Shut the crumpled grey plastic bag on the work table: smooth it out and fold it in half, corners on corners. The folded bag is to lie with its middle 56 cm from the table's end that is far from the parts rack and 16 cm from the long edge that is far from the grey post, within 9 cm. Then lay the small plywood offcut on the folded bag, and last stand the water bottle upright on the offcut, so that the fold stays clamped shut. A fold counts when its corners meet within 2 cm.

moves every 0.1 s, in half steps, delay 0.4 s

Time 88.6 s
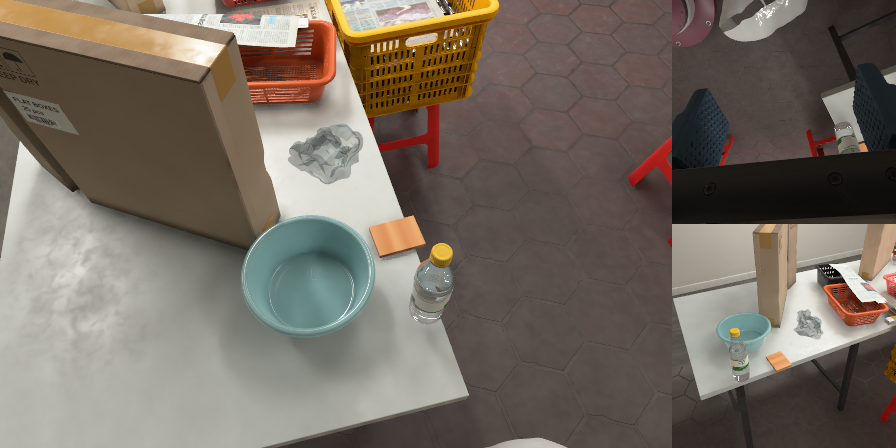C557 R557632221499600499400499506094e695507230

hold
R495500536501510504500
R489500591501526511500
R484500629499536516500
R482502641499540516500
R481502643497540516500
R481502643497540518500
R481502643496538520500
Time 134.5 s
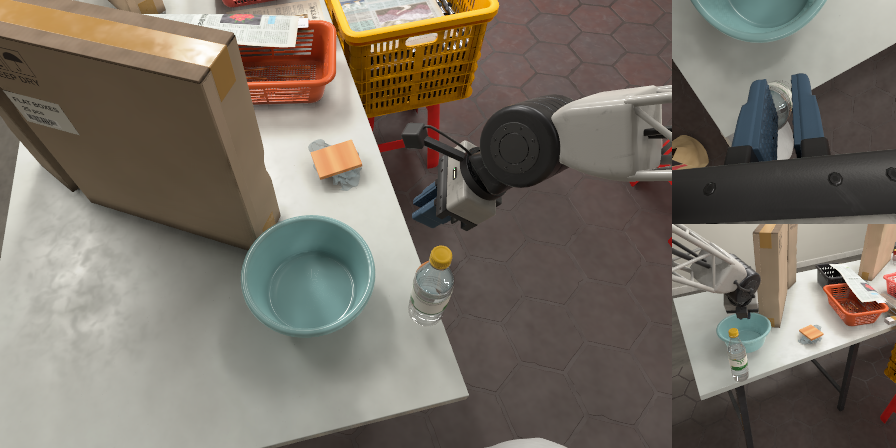C557 R522650352447585508515500599000e661531274

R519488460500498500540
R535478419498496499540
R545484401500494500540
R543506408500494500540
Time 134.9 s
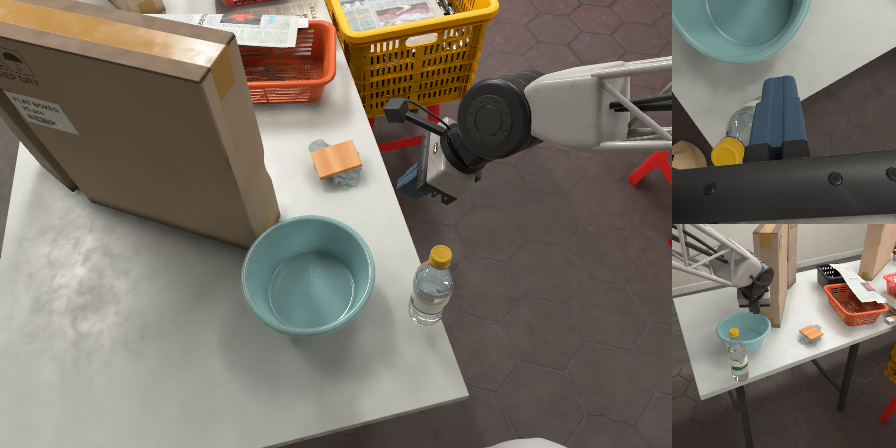C557 R519650358447585508516500599000e659533276

R526510441500496500540
R511504478500498500540
R503502497501500498540
R500500500
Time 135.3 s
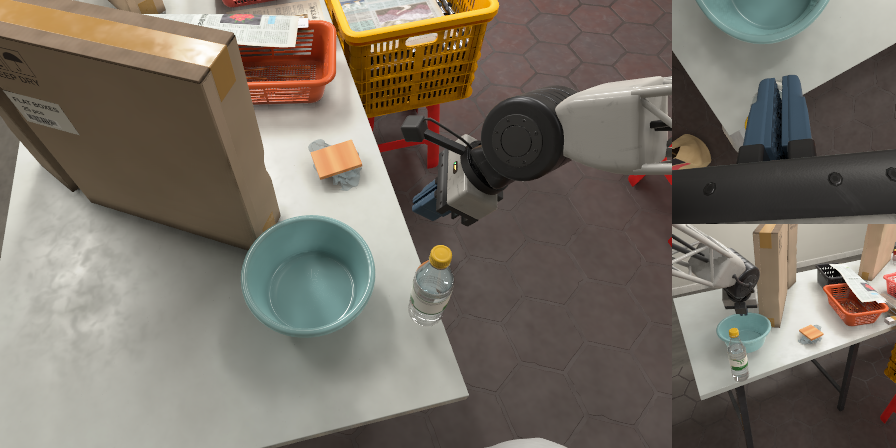C557 R527647342447585507513500599018e669527265

hold
hold
hold
R498530499
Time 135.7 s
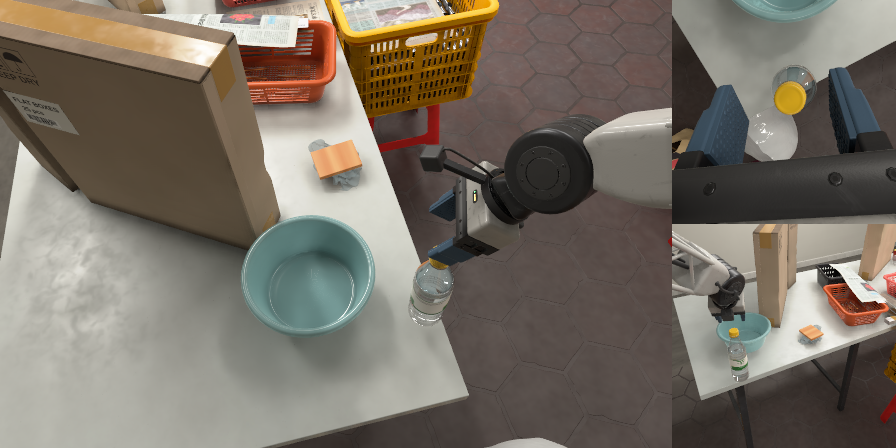C557 R529648337447585507512500599075e670526264

R498558499
R498570499
R500562500
R500558500
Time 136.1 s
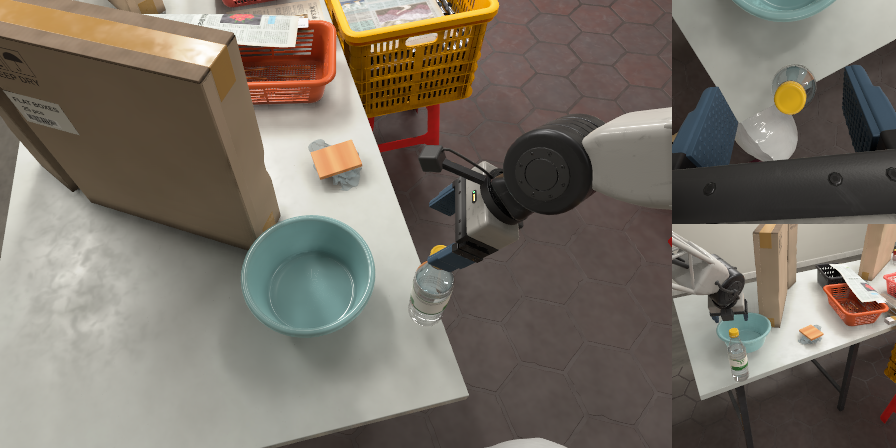C557 R529650337447585507512500599079e669526264

R500552500
R500532500
hold
hold
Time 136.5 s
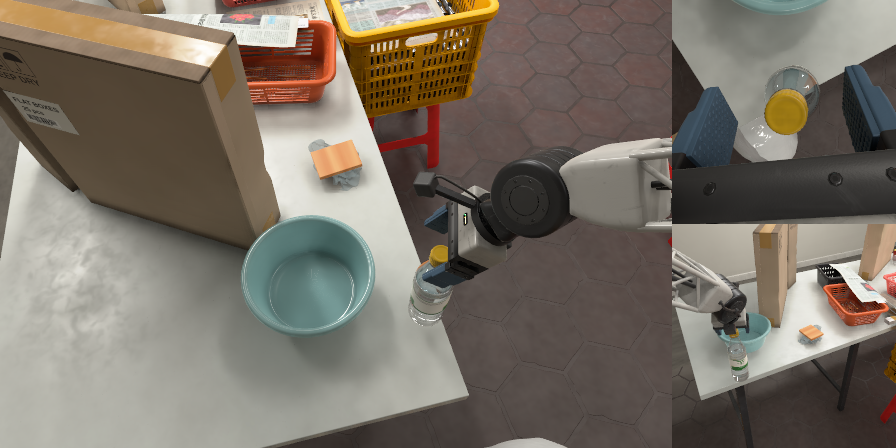C557 R529664337447585507512500599079e664531268

hold
R500500500500500500460
R500500500500500500460
R500500500500500500460
hold
R500500500500500500460
R500500500500500500460
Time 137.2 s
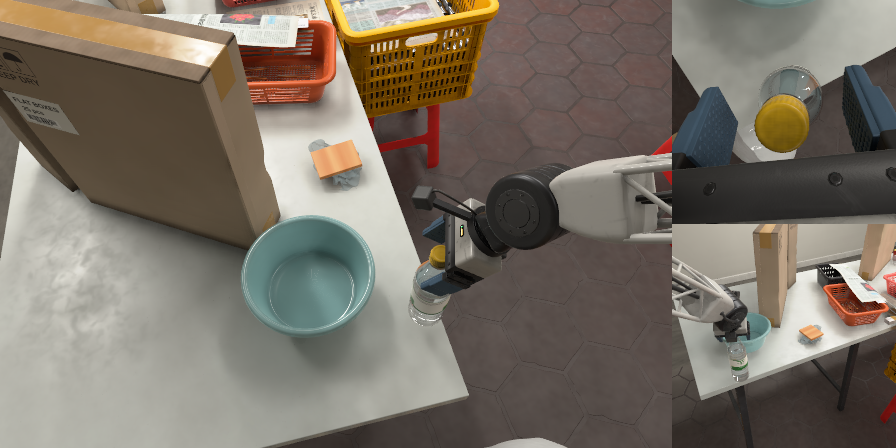C557 R528668337447585507512500599079e662532268

R500500500500500500461
hold
hold
hold
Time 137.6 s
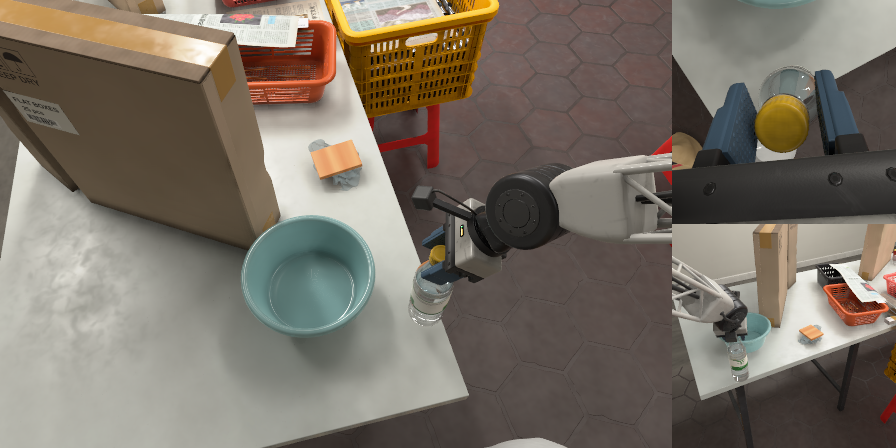C557 R528668337447585507512500599039e662532268

hold
hold
R500468500
R499436502
